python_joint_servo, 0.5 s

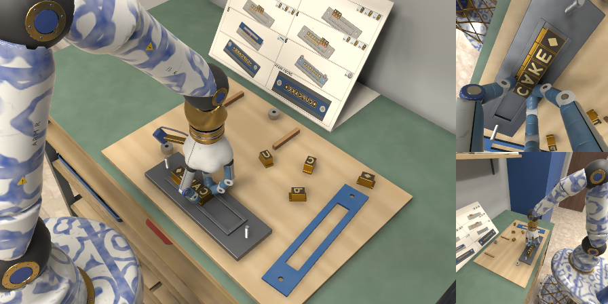R joints -1 16 6 126 0 38 -1, 411 50 49, -1 3 -100, 99 13 0, 17, tips 0 -34 146, 6 4 146, -7 4 146. Torso joints 522. Base. Camera 104 -476 778, 39 58 -72, 82 -58 -2
arm.servo_j([-0.024, 0.286, 0.106, 2.204, 0.002, 0.658, -0.009])
arm.gripper.move(0.017)
arm.move_thumb(0.000, -0.034, 0.146)
arm.move_index(0.006, 0.004, 0.146)
arm.move_middle(-0.007, 0.004, 0.146)
torso.move(0.522)
base.move(0.000, 0.000, 0.000)

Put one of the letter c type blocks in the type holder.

arm.servo_j([-0.026, 0.287, 0.107, 2.204, 0.003, 0.657, -0.006])
arm.gripper.move(0.041)
arm.move_thumb(0.000, -0.049, 0.146)
arm.move_index(0.015, 0.009, 0.146)
arm.move_middle(-0.016, 0.009, 0.146)
